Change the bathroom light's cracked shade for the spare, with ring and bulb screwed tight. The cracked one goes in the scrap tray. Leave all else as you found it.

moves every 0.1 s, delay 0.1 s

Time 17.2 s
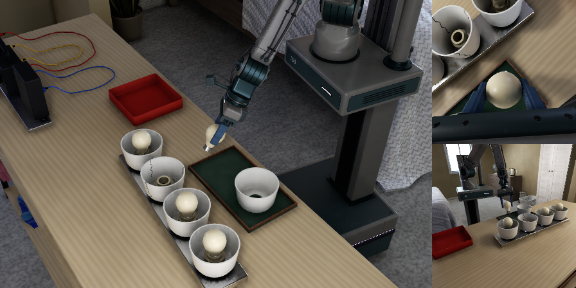C540 R495736547454589492506511599055e567611575

R505527507507507507500e530539464
R500516503503503503500
R500508501
hold
hold
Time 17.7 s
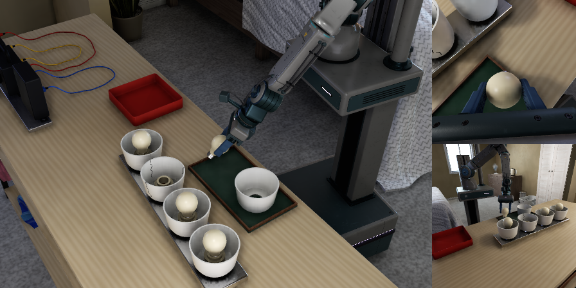C540 R498747551445583509517501599055e580626558

R500502501
R502508500
R506515499
R514519498
R520521497
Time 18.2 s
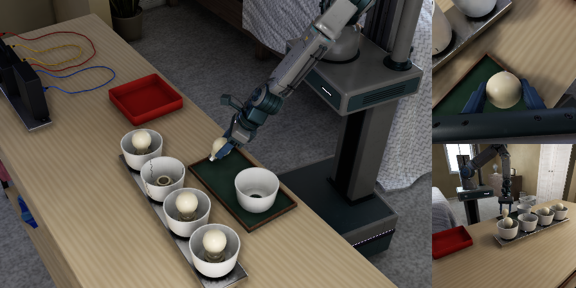C540 R499750550445583509517501599055e581629557

R522519496
R519516497
R514511498
R509508499
R506506499
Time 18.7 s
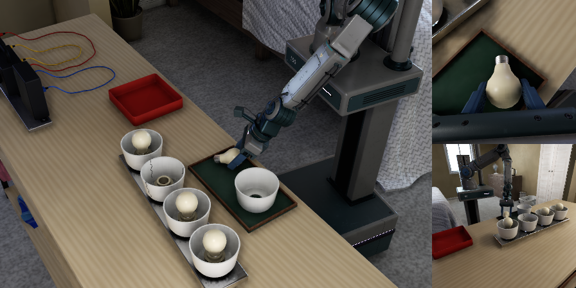C540 R508758549445583509517501599055e590637552

hold
R501505500
hold
R501504501501500499515
hold
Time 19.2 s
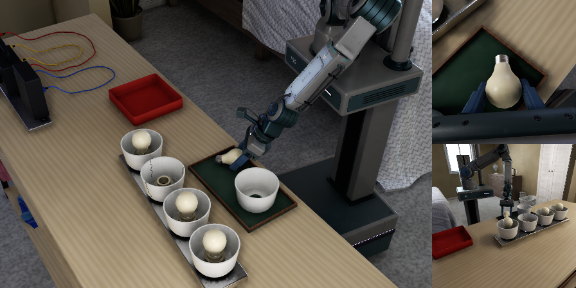C540 R509759549444583508517501599054e591637551

hold
hold
hold
hold
hold
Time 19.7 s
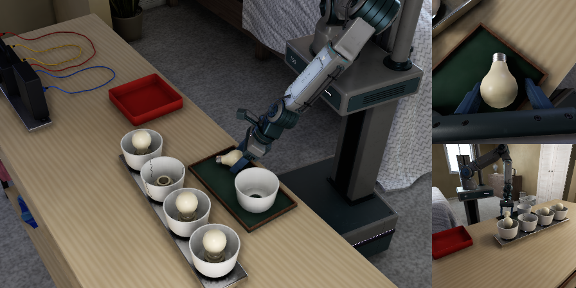C540 R509760549445583509517500599070e591638551

R500499500
R504494500
R509486499499501500500
R515474496495504498500
R516466493490509496500
